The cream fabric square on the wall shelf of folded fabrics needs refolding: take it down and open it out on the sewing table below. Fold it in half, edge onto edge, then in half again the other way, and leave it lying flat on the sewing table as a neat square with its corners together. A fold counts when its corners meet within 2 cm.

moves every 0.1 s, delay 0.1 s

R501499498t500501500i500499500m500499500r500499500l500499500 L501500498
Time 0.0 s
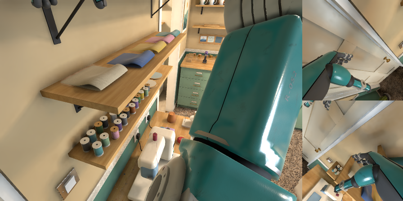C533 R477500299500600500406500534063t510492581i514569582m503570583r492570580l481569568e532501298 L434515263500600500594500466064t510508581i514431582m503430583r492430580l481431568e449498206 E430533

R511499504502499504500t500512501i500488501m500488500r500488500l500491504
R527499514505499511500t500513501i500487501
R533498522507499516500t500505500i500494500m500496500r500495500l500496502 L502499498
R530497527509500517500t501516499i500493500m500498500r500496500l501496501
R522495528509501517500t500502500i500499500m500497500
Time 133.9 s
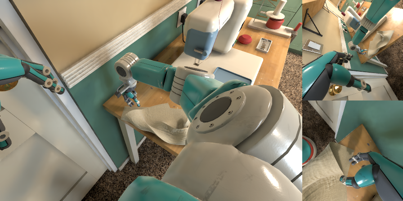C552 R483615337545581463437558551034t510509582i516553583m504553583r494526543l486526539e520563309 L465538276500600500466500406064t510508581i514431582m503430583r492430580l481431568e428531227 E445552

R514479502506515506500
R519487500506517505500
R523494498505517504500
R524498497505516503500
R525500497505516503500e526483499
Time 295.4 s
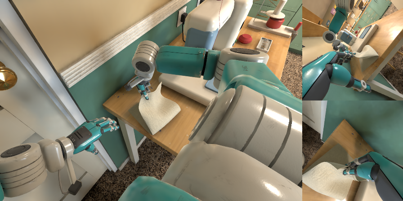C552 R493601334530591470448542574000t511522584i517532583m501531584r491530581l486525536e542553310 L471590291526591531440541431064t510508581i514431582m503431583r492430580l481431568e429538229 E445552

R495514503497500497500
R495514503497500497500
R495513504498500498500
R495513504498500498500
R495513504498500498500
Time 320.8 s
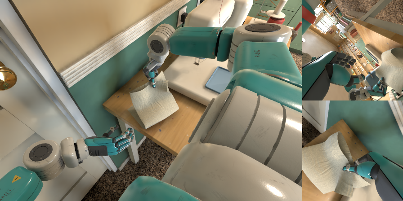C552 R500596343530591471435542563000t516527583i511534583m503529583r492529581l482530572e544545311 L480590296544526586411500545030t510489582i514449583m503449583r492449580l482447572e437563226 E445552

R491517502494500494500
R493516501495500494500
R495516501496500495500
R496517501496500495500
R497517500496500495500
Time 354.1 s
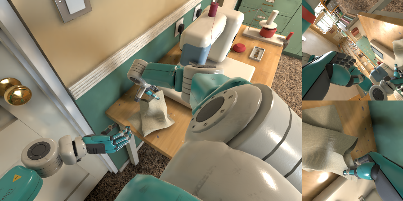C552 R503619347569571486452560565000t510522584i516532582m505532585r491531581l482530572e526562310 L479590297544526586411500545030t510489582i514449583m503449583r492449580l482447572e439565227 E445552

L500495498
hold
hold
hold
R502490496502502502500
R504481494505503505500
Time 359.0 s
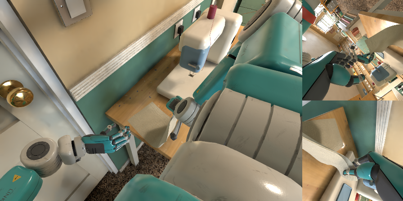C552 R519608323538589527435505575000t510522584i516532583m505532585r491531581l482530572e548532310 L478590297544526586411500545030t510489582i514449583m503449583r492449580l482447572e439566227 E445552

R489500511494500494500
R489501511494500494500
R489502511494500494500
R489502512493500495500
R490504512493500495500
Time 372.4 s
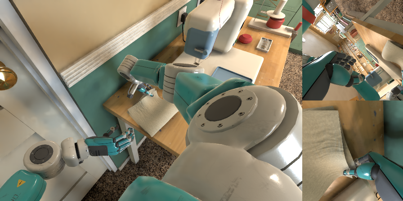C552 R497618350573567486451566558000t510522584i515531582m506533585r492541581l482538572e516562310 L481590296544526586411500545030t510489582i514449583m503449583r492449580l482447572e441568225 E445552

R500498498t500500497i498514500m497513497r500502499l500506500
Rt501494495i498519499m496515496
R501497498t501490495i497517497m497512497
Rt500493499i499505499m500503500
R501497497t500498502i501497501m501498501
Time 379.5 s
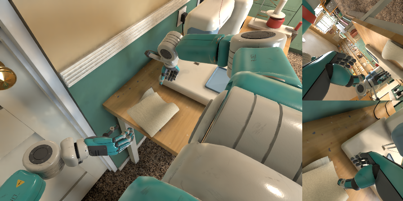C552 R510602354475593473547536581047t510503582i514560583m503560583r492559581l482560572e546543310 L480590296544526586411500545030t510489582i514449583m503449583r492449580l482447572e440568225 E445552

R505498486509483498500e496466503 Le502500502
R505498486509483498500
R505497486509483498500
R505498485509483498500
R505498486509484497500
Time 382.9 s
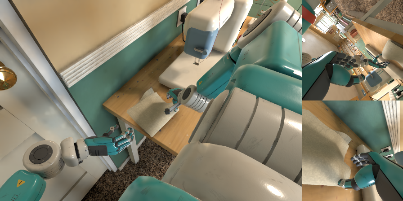C552 R517615337497599510466490593047t510502582i514560583m503560583r492559581l482559572e549536310 L480590296544526586411500545030t510489582i514449583m503449583r492449580l482447572e441568225 E445552

R497500502
R497499502
R498499502
R498500502
R497500501
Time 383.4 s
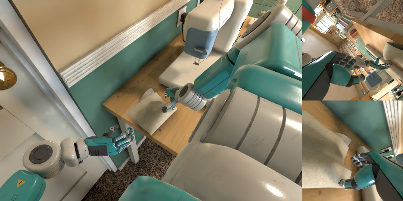C552 R516615339497599510466490593048t510502582i514560583m503560583r492559581l482559572e548537310 L480590296544526586411500545030t510489582i514449583m503449583r492449580l482447572e441568225 E445552

R497500501
hold
hold
hold
R501497499 L501502499495495497500
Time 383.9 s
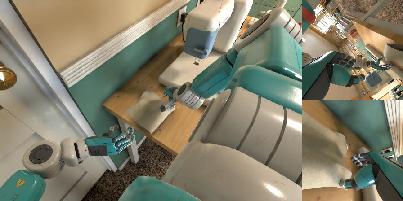C552 R514616340497599510466490593048t510502582i514560583m503560583r492559581l482559572e548538310 L480590296544526586411500545030t510489582i514449583m503449583r492449580l482447572e441568225 E445552

R502495498 L503504500490489495500
R502494497 L504505501488486495500
R501494497 L503505501488486495500
R501493498 L503506501488486494500
R501493499 L503506501488487494500
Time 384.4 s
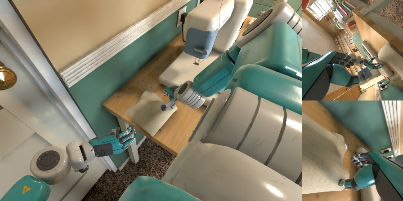C552 R515614340497599510466490593048t510502582i514560583m503560583r492559581l482559572e548536310 L481592297530537588405512528030t510489582i514449583m503449583r492449580l482447572e440569223 E445552

R500493499 L503505501488487495500
R500492499 L503505501488486495500
R499491499 L504506501488486495500
R499491500 L504506501488487494500
R498492501 L504505502488487494500
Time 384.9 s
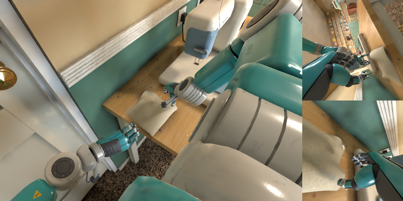C552 R515611340497599510466490593048t510502582i514560583m503560583r492559581l482559572e549532310 L482596298515553584403525502030t510489582i514449583m503449583r492449580l482447572e438566225 E445552

R497491501 L504505502488487495500
R497490502499500499500 L503505502488487495500
R497491503 L503505501488487495500
R496493503499499498500 L503505501488486494500
R494494504498499497500 L502506502488486495500e507488515
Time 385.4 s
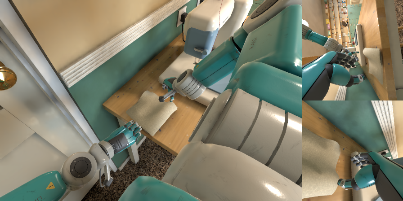C552 R513606342498600509466491594048t510502582i514560583m503560583r492559581l482559572e548529310 L483600300501571571410531470030t510489582i514449583m503449583r492449580l482447572e437556234 E445552

R493496505497499496500 L502506502488487495500e508492513
R492498505496499495500 L503506502488487495500e509494512
R491499505496498495500 L503505502488486494500e510496511
R490499505495498495500 L503505502488486494500e510498510
R490499505496498495500 L503506502488487495500e510499509
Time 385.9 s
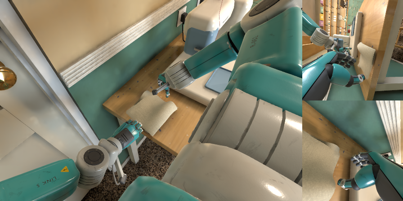C552 R510605344504600504464498593048t510502582i514560583m503560583r492559581l482559572e547531310 L484604301494584554422530444030t510489582i514449583m503449583r492449580l482447572e441551240 E445552

R491499505496498495500 L502506502488487495500e510499509
R491499506496498495500 L502506502488487494500e510500508
R491500505495498495500 L503506502488486494500e511502507
R491500505495498495500 L503506502488486495500e512503506
R491499505495498494500 L502506502488487495500e512503506
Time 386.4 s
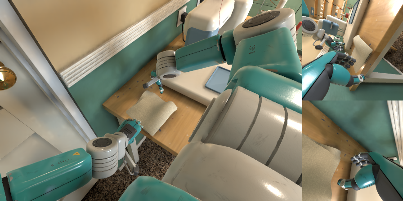C552 R504605348514599495461510591048t510502582i514560583m503560583r492559581l482559572e546539311 L485608302492595530444521420030t510489582i514449583m503449583r492449580l482447572e446551244 E445552

R490499505496498494500 L502506502488487494500e512504506
R490500505496498495500e486526500 L502506502488486494500e512507505
R491500505495498495500 L502506502488486495500e513508504
R492499504495498495500 L502506501489488495500e513508503
R494499502 L501503500493493497500
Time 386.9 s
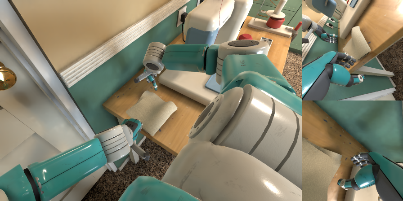C552 R499605351523596487459521589048t510502582i514560583m503560583r492559581l482559572e540550311 L486611304497600509465507406030t510489582i514449583m503449583r492449580l482447572e452554246 E445552

hold
hold
hold
hold
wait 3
R501498497 Lt503499500i500497500m500499500
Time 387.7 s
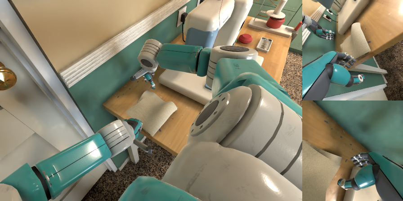C552 R497605353527595484459526587048t510502582i514560583m503560583r492559581l482559572e538553311 L487613304500600500474500404030t510489582i514449583m503449583r492449580l482447572e454555247 E445552

Lt519489498i501487499m500491502r500497501l499500500
R500499498 Lt533474490i502473494m499474500r499488501l498495499
Lt531462479i503465486m500461492r498470495l495486496
Lt513457471i503471483m500463484r497466489l493478489
R501499498 Lt492464475i502485489m500477485r497472485l494481488
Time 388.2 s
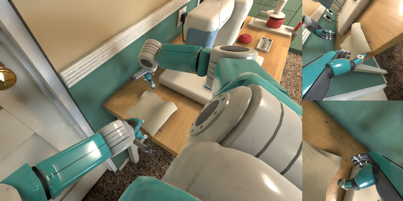C552 R497605352527595484459526587048t510502582i514560583m503560583r492559581l482559572e538552311 L487613304500600500474500404034t546460569i516416574m503416580r491427579l479437570e454555247 E445552

Lt489478484i501493494l496486489
Lt493492494i500497497m500496496r499494494l499494494
Lt497498500r500497497l500497497
R501502498 L501503499502500500500t499500501
R501509497 L501511500505499501500l500499499e507516495
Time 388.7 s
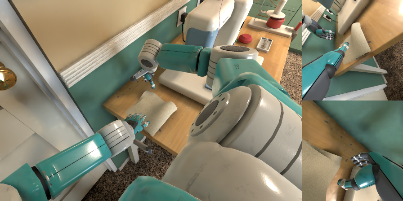C552 R497605352527595484459526587048t510502582i514560583m503560583r492559581l482559572e538552311 L487613304500600500474500404020t537432549i517405564m503399568r488405565l474419557e454555247 E445552

R501514497 L501517501507499502500e510523492
R500515497 L500518502508500502500e513523491
R500514497 L501516502507500501500e514519493
R500513497 L501515501506500501500e514514495
R501512497 L501512500504500501500e513510497
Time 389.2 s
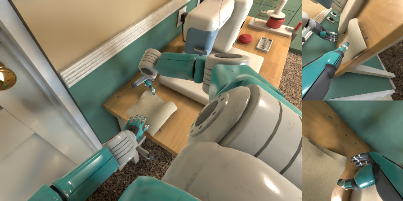C552 R497613352527595484459526587048t510502582i514560583m503560583r492559581l482559572e536556310 L487621306498599512475511404020t537432549i517405564m503399568r488405565l474419556e459565243 E445552

R500509498 L500509499503500501500e511507498
R500507498 L500507498e509505498
R500507498 L500505498e508504499
R501507498 L500505498
R501507499 L501505498
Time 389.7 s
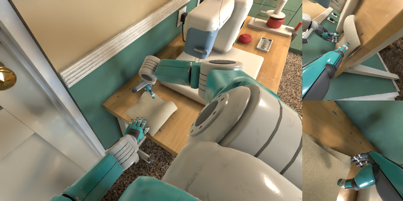C552 R497618352527595484459526587048t510502582i514560583m503560583r492559581l482559572e534559309 L487626307497599516474514404020t537432549i517405564m503399568r488405565l474419556e463569241 E445552

R500505498 L501503497
R500502498
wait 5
R501500498
L500499498
hold
R502501498
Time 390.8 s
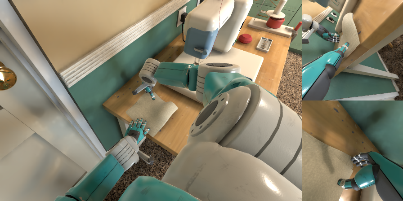C552 R497620352526595485459526588047t510502582i513560583m503560583r492559581l482559572e533560309 L487628307497599516474514404020t537432549i517405564m503399568r488405565l474419556e465570241 E445552

R503501498
R505500497
R506500497
R506501497i501500501
R505501497
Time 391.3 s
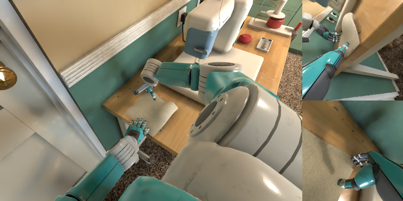C552 R499620352526595485459525588048t510502582i514560582m503560583r492559581l482559572e535560309 L487628307497599516474514404020t537432549i517405564m503399568r488405565l474419556e465570241 E445552

R505501497
R505501497i500498500
Ri499497500
hold
hold
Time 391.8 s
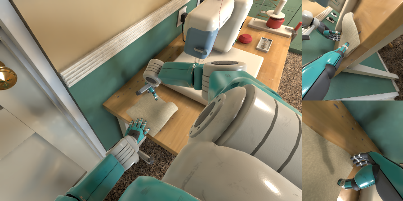C552 R500620352526595485459525588048t510502582i515561583m503560583r492559581l482559572e536559309 L487628307497599516474514404020t537432549i517405564m503399568r488405565l474419556e465570242 E445552

Ri499498500
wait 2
R502500498
R503500497
R504500496
R504500496
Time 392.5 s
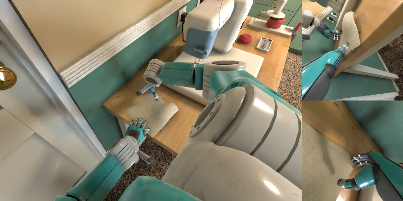C552 R501620351526595485459525587047t510502582i513559583m503560583r492559581l482559572e536559309 L487628307497599516474514404020t537432549i517405564m503399568r488405565l474419556e465570241 E445552

R504500496i501499500
R504500496
R504500496
R504500497
R504500497i500499501
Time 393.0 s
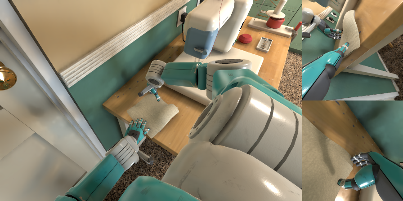C552 R502620350526595485459525587047t510502582i514559582m503560583r492559581l482560572e538558309 L487628307497599516474514404020t537432549i517405564m503399568r488405565l474419556e465570241 E445552

R503500497i500500501
R502500497
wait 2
Rt501506500i500499500m500506500r500505500l500503499
Rt501511500r500506499l501503499
Rm500506500r500506499
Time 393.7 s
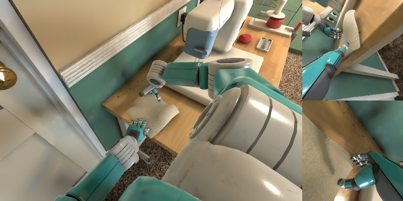C552 R503620350526595485459525588047t510504582i514560583m503561583r492561581l482560572e539558309 L487628307497599516474514404020t537432549i517405564m503399568r488405565l474419556e465570241 E445552

Rm500506499r500506499l500503499
Rm500505500l499503499
Rr500503500l499503499
Rm500502500r500503500l499503499
Rm500502500l499503498
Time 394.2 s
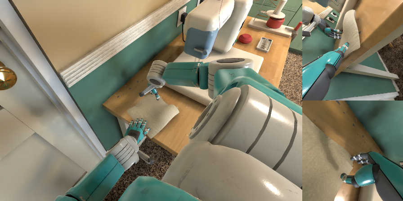C552 R503620350526595485459525588042t511513582i514560583m503571582r492571580l482566569e539558309 L487628307497599516474514404020t537432549i517405564m503399568r488405565l474419556e465570241 E445552

Rr500503500
Rr499503499
Rm500502500l500502499
hold
Rm500503500l500502499
R502501498502498500500m500504499l499503498
R503502497505496502500
R503502497506496503500m500504499
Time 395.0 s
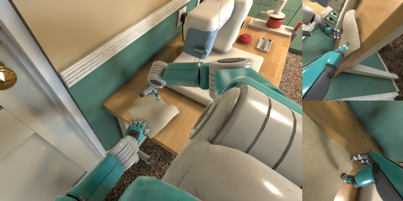C552 R503620350526596486458524587043t511513582i514560583m503572583r491574579l481569568e539557309 L487628307497599516474514404020t537432549i517405564m503399568r488405565l474419556e465570242 E445552

R503502497506496503500m500499500
R503502498506495503500
R503502498505495503500m500497501
R502501497503497502500
hold
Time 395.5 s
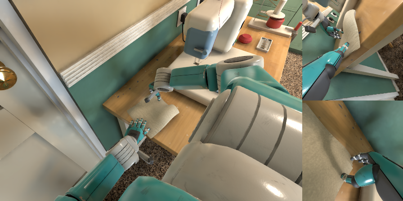C552 R504621350520598500449511585043t511513582i514560583m503573582r491574579l481569567e543556308 L487628307497599516474514404020t537432549i517405564m503399568r488405565l474419556e465570241 E445552

hold
hold
R501501498502500500500
R502501498504500502500
hold
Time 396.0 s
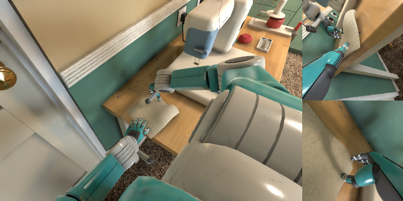C552 R504621350519598502448508585043t511513582i514560583m503572583r491574579l481570567e543556307 L487628307497599516474514404020t537432549i517405564m503399568r488405565l474419556e465570241 E445552

R501501498
hold
R501500498
Rt501506501
hold
Rt501507500
hold
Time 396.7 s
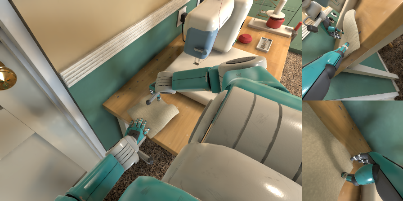C552 R504621350518598504448506585039t512517583i514560583m503572583r491574579l481570567e544556307 L487628307497599516474514404020t537432549i517405564m503399568r488405565l474419556e465570241 E445552

hold
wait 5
Rt500505500
hold
hold
hold
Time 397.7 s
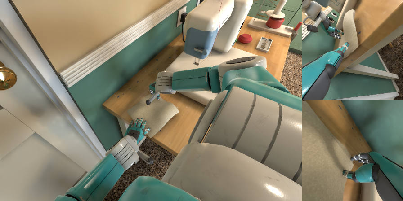C552 R504621350518598504448506585035t511521583i514560583m503572583r491574579l481570567e544556307 L487628307497599516474514404020t537432549i517405564m503399568r488405565l474419556e465570242 E445552

hold
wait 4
R501499499498501498500
R500497500495501496500
R500495499495500497500
R500493498497500498500
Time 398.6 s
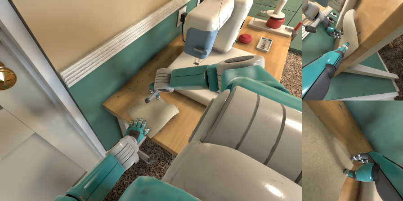C552 R504621350521598500449511585032t512524583i514560583m503572583r491574579l481570567e543556308 L487628307497599516474514404020t537432549i517405564m503399568r488405565l474419556e465570241 E445552

R500489498498501499500
R500486498498501499500
R500485498498502499500
R500485498498502499500
R500490499499502499500
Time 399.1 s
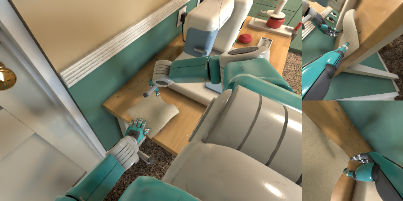C552 R504615350523597494451517586031t512525582i514559583m503572583r491574579l481570567e543552309 L487628307497599516474514404020t537432549i517405564m503399568r488405565l474419556e465570241 E445552

hold
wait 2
Rt501496500i500494500
Rt501496499
Ri500494500
Rt499494500i500494500
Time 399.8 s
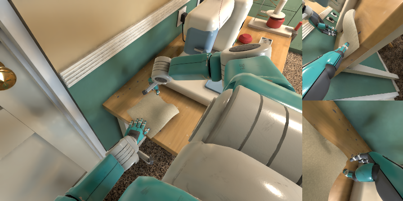C552 R503613350524597493452518586031t512522582i514555583m503572583r491574579l481570567e543551309 L487628307497599516474514404020t537432549i517405564m503399568r488405565l474419556e465570241 E445552

Rt499492501i500494500
Ri500494500
Rt499496500
hold
hold
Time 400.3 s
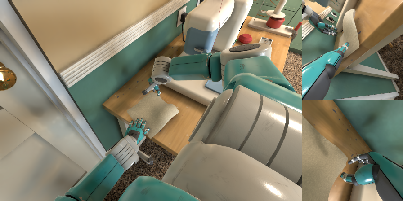C552 R503613350524597493452518586035t511514582i514546583m503572583r491574579l481570567e543551309 L487628307497599516474514404020t537432549i517405564m503399568r488405565l474419556e465570241 E445552

Rm500493501r501494502
Rr500494502
Rm500493501r500494502
Rm500493500r500494501
Rm500493500r500494501
Rm500494500
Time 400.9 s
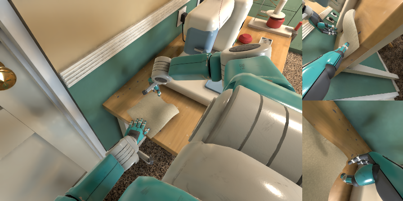C552 R503613350524597493452518586031t511513582i514546583m503563584r491567581l481570567e543551309 L487628307497599516474514404020t537432549i517405564m503399568r488405565l474419556e465570241 E445552

Rm500495500r500497500
Rm500497499r500498500
Rr500498500
Rm500499499r500498500
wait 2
R499504502500499500500r500499499
